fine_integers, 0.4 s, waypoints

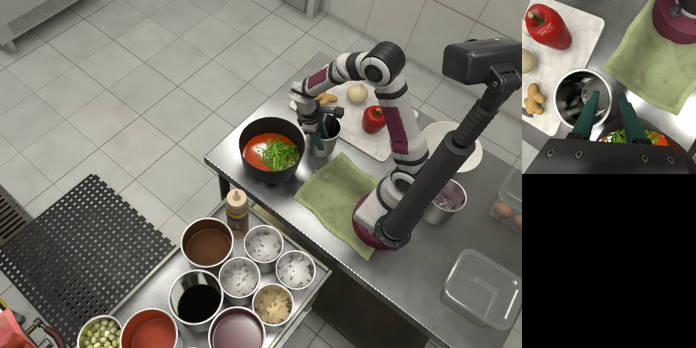R 279 -65 95, -25 -27 -93, -39 91 -16, 36. Camera -35 636 1156, 31 -40 -86, -76 -65 3
27935,-6541,9544,5306,-27693,3223,3586

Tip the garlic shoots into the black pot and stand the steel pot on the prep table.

29782,-4552,17070,5294,-27682,3223,6786
